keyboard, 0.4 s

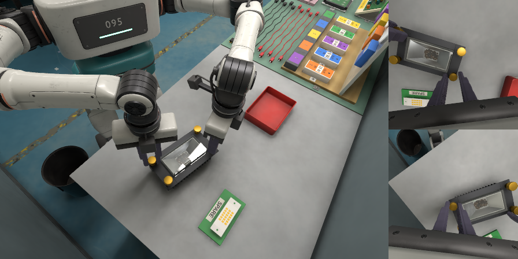R -75 538 252, 0 100 0, 98 0 22, 21. L 96 538 305, 0 100 0, 40 0 91, 30. Base. Camera 613, 6 84 55, 100 -7 0

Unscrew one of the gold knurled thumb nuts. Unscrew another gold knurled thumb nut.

R> r1 q45 z10 L> e45 x30
